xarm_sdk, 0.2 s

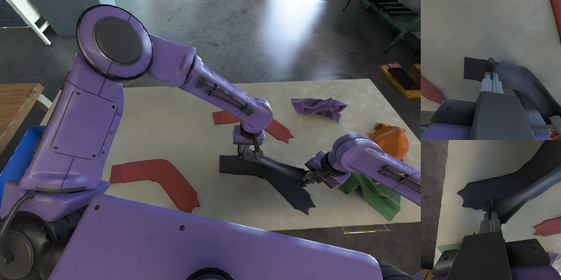R 340 -290 914, 0 0 -100, 66 75 0, 4. L 413 -53 913, 0 0 -100, 16 -99 0, 4. Base. Head 12 60. Camera 115 13 1466, 49 10 -87, 20 -98 0
right.set_servo_cartesian([340.5, -290.1, 914.5, -179.9, -0.1, 138.6])
right.set_gripper_position(40)
left.set_servo_cartesian([413.0, -53.2, 912.6, -179.8, 0.0, 9.3])
left.set_gripper_position(38)
base.move(0.0, 0.0, 0.0)
head.move(11.6, 60.3)

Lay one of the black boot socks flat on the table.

right.set_servo_cartesian([323.1, -284.7, 889.3, -179.8, -0.1, 139.0])
right.set_gripper_position(18)
left.set_servo_cartesian([396.6, -47.6, 888.5, -179.9, 0.0, 9.3])
left.set_gripper_position(23)
